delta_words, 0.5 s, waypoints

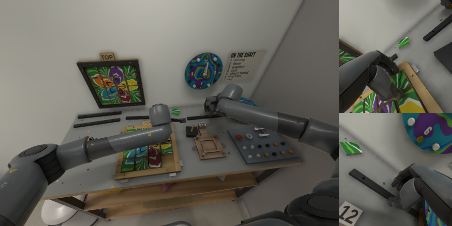R 228 502 535, 1 100 0, -13 0 99, 29, tips 17 25 123, 26 69 125, 6 70 124, -13 40 67. L -28 512 427, 0 100 -1, 9 -1 -100, 48, tips 16 -13 124, 26 -76 125, 6 -77 125, -13 -42 56. Base. Camera 547, 0 69 72, 100 0 0

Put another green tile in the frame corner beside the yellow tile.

R right 0t500500500i500500500m500500500r500500500 L right 14 up 21 away 27 cw 4 open 14t501504500i501490500m500493500r500501509 B500500500
